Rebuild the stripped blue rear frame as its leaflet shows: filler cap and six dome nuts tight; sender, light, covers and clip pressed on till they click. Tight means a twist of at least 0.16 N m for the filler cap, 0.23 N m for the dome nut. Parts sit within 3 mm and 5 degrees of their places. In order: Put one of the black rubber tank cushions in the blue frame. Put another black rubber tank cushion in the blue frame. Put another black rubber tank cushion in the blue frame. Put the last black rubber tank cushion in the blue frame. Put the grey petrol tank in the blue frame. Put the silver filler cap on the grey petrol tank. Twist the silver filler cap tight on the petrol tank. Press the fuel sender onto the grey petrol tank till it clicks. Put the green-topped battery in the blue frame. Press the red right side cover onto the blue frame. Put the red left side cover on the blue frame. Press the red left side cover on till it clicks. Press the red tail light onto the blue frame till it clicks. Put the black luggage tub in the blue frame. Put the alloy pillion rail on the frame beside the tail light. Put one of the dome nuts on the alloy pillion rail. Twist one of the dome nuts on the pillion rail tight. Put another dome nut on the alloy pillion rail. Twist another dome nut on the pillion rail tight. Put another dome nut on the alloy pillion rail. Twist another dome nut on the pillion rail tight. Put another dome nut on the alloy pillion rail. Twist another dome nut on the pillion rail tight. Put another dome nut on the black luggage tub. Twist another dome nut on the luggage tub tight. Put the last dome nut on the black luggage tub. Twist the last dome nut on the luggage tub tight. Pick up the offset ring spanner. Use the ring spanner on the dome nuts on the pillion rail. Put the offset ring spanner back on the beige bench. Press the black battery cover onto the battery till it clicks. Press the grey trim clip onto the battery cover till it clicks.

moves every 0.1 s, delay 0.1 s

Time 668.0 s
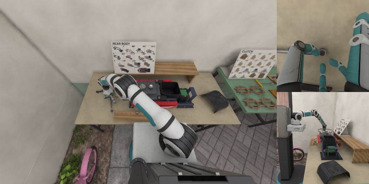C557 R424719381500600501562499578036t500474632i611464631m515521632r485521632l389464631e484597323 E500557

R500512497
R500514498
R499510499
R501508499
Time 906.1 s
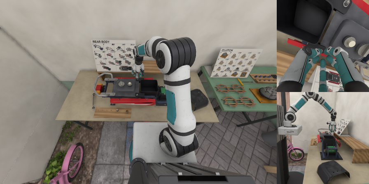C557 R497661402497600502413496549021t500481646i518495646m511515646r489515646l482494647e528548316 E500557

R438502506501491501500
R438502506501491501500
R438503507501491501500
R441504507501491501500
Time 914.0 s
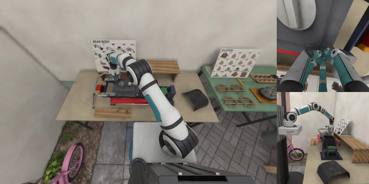C557 R445679409495600503422494562013t500485645i513494646m513507645r492511646l487497645e502578329 E500557

Rt500497501i505501501m499506501l496498501
Rm497506501
R500498499m498503501
R500497498i499500500m499500500
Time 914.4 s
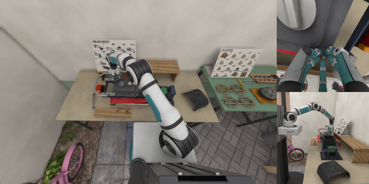C557 R445679409495600503422494562021t500481646i519495646m512515646r489514646l482495646e502578329 E500557

R500497498i499500500m500499500
hold
hold
Ri499500500
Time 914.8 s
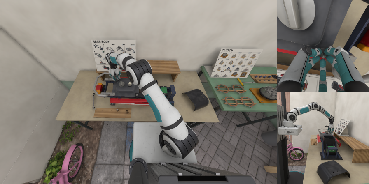C557 R444678409495600503422494562021t500481646i518495647m511515646r489514646l482495646e501578329 E500557

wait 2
R506487498
R513476497500501500500
R526468496500502500500
R537468494500503500500
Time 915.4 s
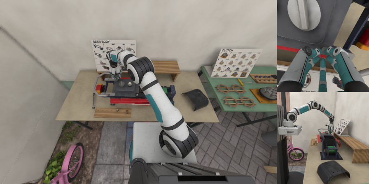C557 R450671408495600503423494563021t500481646i518495647m511515646r489514646l482495646e505571326 E500557

R547468492500503500500
R554472491499504500500
R557477491499504499500
R559483491499505499500
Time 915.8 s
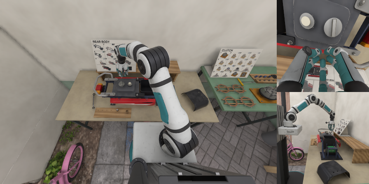C557 R468660406495600503426494567021t500481646i518495647m511515646r489514646l482495646e514559322 E500557

R560489490499505499500
R562494490499505499500
R562497490499504499500
R563499490499504499500
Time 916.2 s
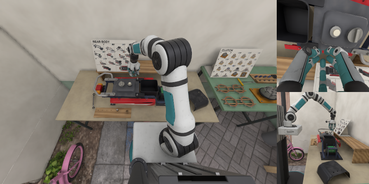C557 R494656402496600503431495572021t500481646i518495647m511515646r489514646l482495646e526548315 E500557

R562499490500505499500
R562499490500505499500
R562499490499505499500
R563499491499505499500
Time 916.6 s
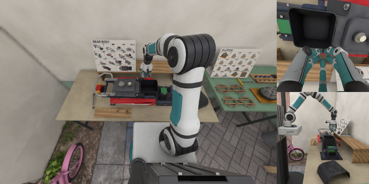C557 R520656398496600503436496577021t500481646i518495647m511515646r489514646l482495646e537542310 E500557

R563499490499505499500
R563499490500505499500
R562500490500505499500
R562501490500504499500
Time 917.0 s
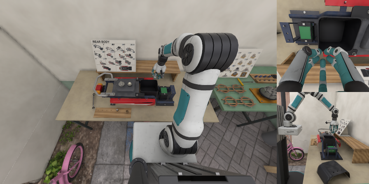C557 R546656394497600502442496581021t500481646i518495647m511515646r489514646l482495646e546539306 E500557

R561505491499504499500
R560509491499505499500
R559515491499505499500
R558519491500504499500
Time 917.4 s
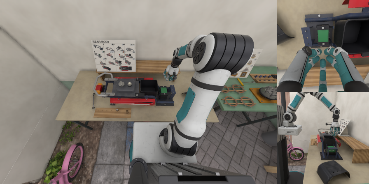C557 R572659390497600501447498585021t500481646i518495647m511515646r489514646l482495646e554540306 E500557

R557522491500504499500
R557523491500505499500
R556525490500505499500
R556525491500504499500
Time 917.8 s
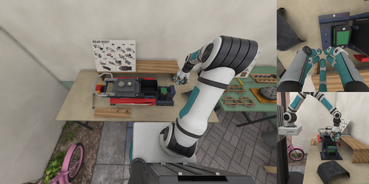C557 R596669386498600501453498588021t500481646i518495647m511515646r489514646l482495646e564544310 E500557

R556525491500504499500
R556524491500505499500
R556524491500505499500
R556524491500504499500
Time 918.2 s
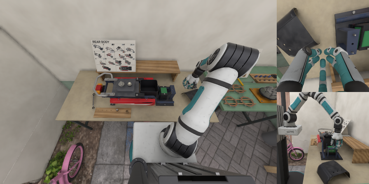C557 R620680382498600500459499591021t500481646i518495647m511515646r489514646l482495646e577552315 E500557

R555524491500504498500
R551522492500504498500
R543518493500503499500
R533514494500503499500
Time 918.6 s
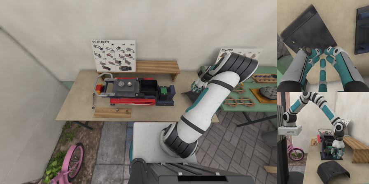C557 R645691378499600500465500594021t500481646i518495647m511515646r489514646l482495646e593566318 E500557

R518508497
R506502499
hold
hold
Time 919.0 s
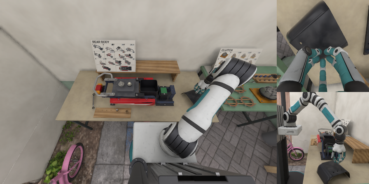C557 R650694378499600500466500594021t500481646i518495647m511515646r489514646l482495646e595569318 E500557

hold
hold
R498499499
R497499500
hold
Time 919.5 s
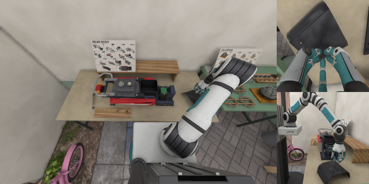C557 R649694378500600500466500594021t500481646i518495647m511515646r489514646l482495646e595569318 E500557

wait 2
Rt500496502i504498502m503503502r497504502l497498502
Rt500473507i525491507m516521507r484522507l475491507
Rt500439502i560480502m537551502r463552502l440480502
Rt500424488i579474486m549567486r451568486l421474486
